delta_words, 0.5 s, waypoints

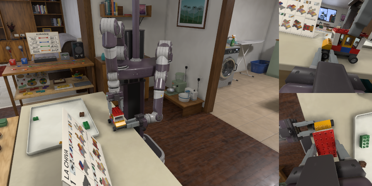R -144 559 982, 6 99 -12, -89 0 -45, 63. L -74 639 944, -89 -1 -46, -46 1 89, 27. Base. Camera 662, 0 41 91, 100 -1 0

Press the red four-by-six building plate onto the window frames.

R down 3 away 1 tipaway 0 close 10 L right 1 near 1 tipaway 0 close 27 B500500500
